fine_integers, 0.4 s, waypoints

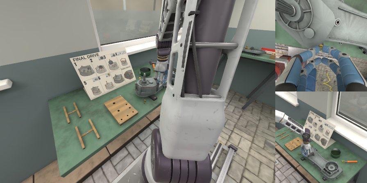R 618 -326 126, -9 -3 -99, 25 -97 1, 4, tips 18 -10 147, 18 10 146, -18 8 145, -18 -6 145. Base. Head -39 40. Camera 303 136 490, 59 -48 -64, -63 -77 0
61760,-32582,12561,30914,3975,-1535,398,1805,-1011,14669,1842,987,14636,-1842,763,14499,-1842,-625,14500,0,0,0,-6855,6993

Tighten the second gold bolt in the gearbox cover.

61758,-31693,12468,31199,-4253,-1483,0,1825,-666,14543,1842,604,14545,-1842,767,14601,-1842,-729,14502,4,-15,-2,-6851,6992
